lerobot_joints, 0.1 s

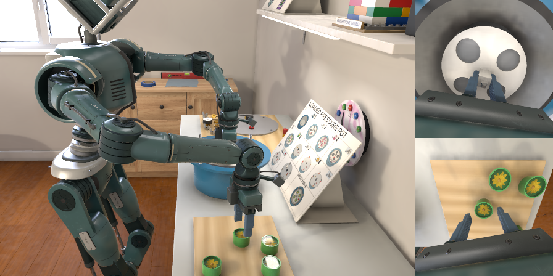R joints 80 46 -93 72 -93 78 3, 547 -331 69, 0 0 -100, 39 -92 0, 58. L joints 90 10 -104 79 -87 76 77, 482 2 96, -1 1 -100, 14 -99 -1, 24. Torso joints 465. Base. Camera 534 -1089 635, -10 91 -39, 99 12 1
{"right_j1.pos": 80.3, "right_j2.pos": 46.5, "right_j3.pos": -93.3, "right_j4.pos": 71.7, "right_j5.pos": -93.3, "right_j6.pos": 78.4, "right_j7.pos": 2.6, "right_grip.pos": 52, "left_j1.pos": 90.2, "left_j2.pos": 10.1, "left_j3.pos": -104.4, "left_j4.pos": 79.2, "left_j5.pos": -86.8, "left_j6.pos": 76.4, "left_j7.pos": 76.8, "left_grip.pos": 22, "t1.pos": 464.8, "forward.pos": 0.0, "left.pos": 0.0, "turn_left.pos": 0.0}

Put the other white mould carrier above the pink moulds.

{"right_j1.pos": 80.3, "right_j2.pos": 46.5, "right_j3.pos": -93.4, "right_j4.pos": 71.8, "right_j5.pos": -93.3, "right_j6.pos": 78.4, "right_j7.pos": 2.6, "right_grip.pos": 52, "left_j1.pos": 89.1, "left_j2.pos": 9.8, "left_j3.pos": -105.1, "left_j4.pos": 78.7, "left_j5.pos": -87.7, "left_j6.pos": 75.4, "left_j7.pos": 76.9, "left_grip.pos": 0, "t1.pos": 464.9, "forward.pos": -0.2, "left.pos": 0.1, "turn_left.pos": 0.0}
